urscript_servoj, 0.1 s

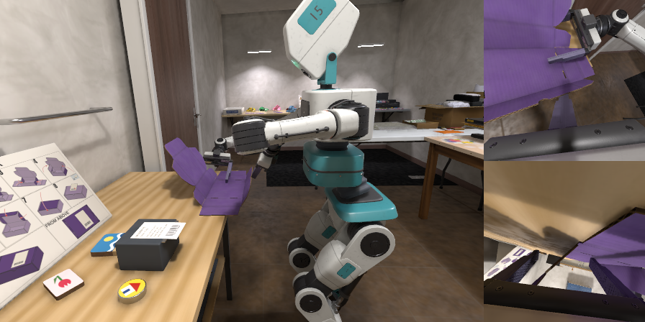R joints 59 42 -73 72 139 -58 85, 539 -73 825, 4 92 -39, -99 -1 -11, 128. L joints 88 27 -103 136 41 -63 115, 345 -54 844, 38 -52 -76, -23 -85 47, 0. Torso joints 282. Base. Camera 295 1005 1206, 9 -96 -27, -100 -8 -4
servoj([1.0369, 0.7268, -1.2662, 1.2487, 2.4274, -1.0117, 1.4910]) # right
rq_move(1) # right
servoj([1.5275, 0.4695, -1.8027, 2.3804, 0.7108, -1.0925, 2.0119]) # left
rq_move(255) # left
set_torso([0.282])
set_base([0.000, 0.000, 0.0000])

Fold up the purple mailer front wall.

servoj([1.0258, 0.7302, -1.2698, 1.2566, 2.3925, -0.9916, 1.4680]) # right
rq_move(0) # right
servoj([1.6409, 0.3762, -1.7405, 2.2387, 0.9890, -1.1582, 1.9346]) # left
set_torso([0.280])
set_base([0.000, 0.000, -0.0002])
